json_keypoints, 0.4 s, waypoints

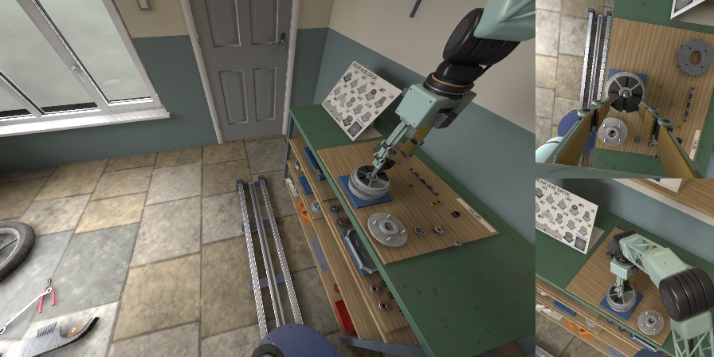R 628 382 214, 1 2 -100, 92 -38 0, 71. Camera 25 272 647, 38 52 -77, 81 -59 0
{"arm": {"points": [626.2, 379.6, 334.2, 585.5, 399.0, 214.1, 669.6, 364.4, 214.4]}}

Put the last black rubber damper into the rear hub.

{"arm": {"points": [618.3, 359.3, 274.3, 578.7, 375.3, 154.2, 657.6, 342.5, 154.3]}}
